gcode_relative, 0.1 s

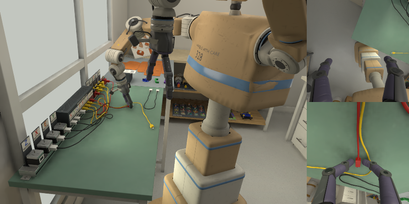R 289 -426 16, -30 -3 -95, 9 -100 0, 20, tips 0 -18 146, 0 18 147. L 376 162 363, 0 0 -100, 0 -100 0, 126, tips 0 75 146, 0 -74 147. Base. Camera 623 712 583, -36 -84 -42, -93 37 5

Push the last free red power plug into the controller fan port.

T1 G91 G1 X0.0 Y0.0 Z0.0 A0.0 B0.0 C0.0 S0.0
T2 G91 G1 X0.4 Y0.0 Z-0.2
